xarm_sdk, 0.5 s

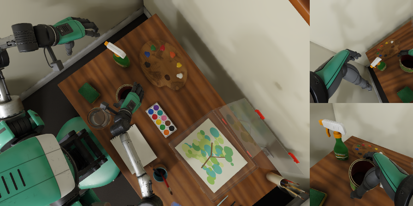R 537 78 886, -6 47 -88, 99 13 0, 96, tips 15 -21 118, 21 115 118, 4 116 120, -12 116 116, -28 112 97. L 534 266 1175, 0 0 -100, -100 0 0, 96, tips 15 12 123, 21 -106 124, 4 -106 125, -13 -107 122, -28 -104 102. Camera 570 -90 1980, 5 5 -100, 80 -60 1
right.set_servo_cartesian([536.8, 78.1, 885.5, 179.7, -28.1, 97.7])
right.set_gripper_position(850)
right.move_thumb(14.6, -21.1, 117.6)
right.move_index(20.8, 115.1, 118.4)
right.move_middle(3.9, 115.6, 119.7)
right.move_ring(-12.5, 115.6, 116.5)
right.move_little(-27.9, 112.2, 96.6)
left.set_servo_cartesian([534.4, 265.7, 1174.7, 180.0, 0.0, -90.0])
left.set_gripper_position(850)
left.move_thumb(15.1, 12.0, 123.1)
left.move_index(21.1, -105.7, 124.2)
left.move_middle(4.0, -106.2, 125.3)
left.move_ring(-12.5, -106.9, 121.5)
left.move_little(-28.1, -104.4, 102.2)

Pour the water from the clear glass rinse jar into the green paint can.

right.set_servo_cartesian([537.2, 72.3, 895.3, 179.7, -28.1, 97.7])
right.move_thumb(15.9, -27.1, 114.8)
right.move_index(20.8, 121.1, 114.4)
right.move_middle(3.9, 122.6, 115.7)
right.move_ring(-12.5, 122.6, 111.5)
right.move_little(-29.1, 118.7, 91.2)
left.set_servo_cartesian([534.5, 265.7, 1174.6, 180.0, 0.0, -90.0])
